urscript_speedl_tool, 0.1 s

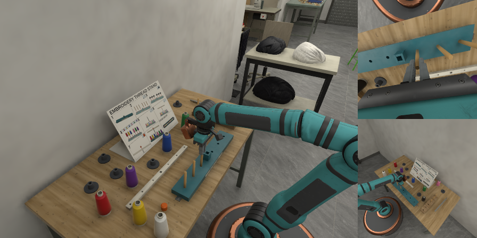R 117 758 835, 0 100 0, -54 0 -84, 11. Base. Camera 883, 0 57 82, 100 -1 0

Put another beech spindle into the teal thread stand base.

speedl(in_tool([0.001, -0.001, 0.023, 0.00, 0.00, 0.00]), a=5)
rq_move(255)
set_base([0.000, 0.000, 0.00])
